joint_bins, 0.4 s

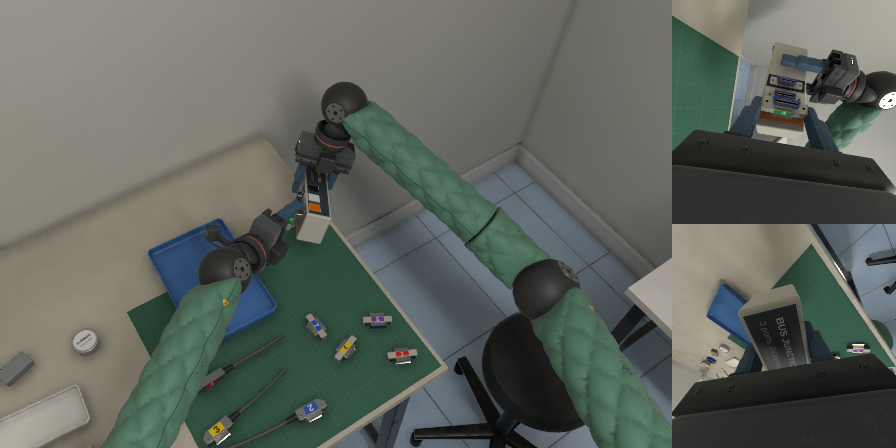R joints 70 36 -41 60 77 -102 60, 1003 -404 970, 5 38 -92, -67 -67 -31, 50. L joints 89 10 -94 71 -52 22 38, 951 -304 1011, 24 -90 -36, -8 -39 92, 59. Torso joints 591. Camera 386 155 2022, 40 -42 -82, -69 -72 3

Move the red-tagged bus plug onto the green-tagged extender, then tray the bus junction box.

128 128 128 129 128 129 129 92 128 128 128 128 128 128 128 113 128
